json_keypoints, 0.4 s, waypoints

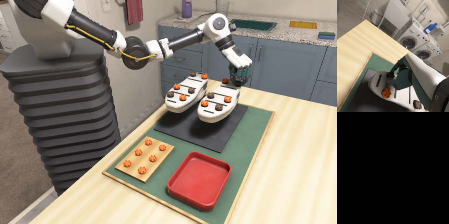R 636 -229 1014, 0 1 -100, 64 -77 -1, 9, tips 16 30 124, 15 64 125, 7 44 71, -10 40 63, -21 39 57. Base. Camera 217 -991 1445, 15 82 -56, 98 -21 -4
{"arm": {"points": [636.4, -230.2, 1134.0, 627.0, -218.4, 1014.1, 645.3, -240.6, 1014.0], "thumb": [15.5, 30.0, 124.3], "index": [15.1, 63.8, 125.2], "middle": [6.6, 43.7, 70.8], "ring": [-9.7, 39.8, 62.6], "little": [-20.7, 38.8, 56.5]}, "base": [0.0, 0.0, 0.000]}

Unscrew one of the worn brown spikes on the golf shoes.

{"arm": {"points": [636.1, -230.9, 1134.5, 625.7, -230.1, 1014.5, 645.7, -229.9, 1014.4], "thumb": [15.9, 43.9, 120.4], "index": [17.1, 50.5, 121.4], "middle": [6.7, 43.7, 66.7], "ring": [-9.6, 39.8, 58.6], "little": [-20.7, 39.6, 53.0]}}
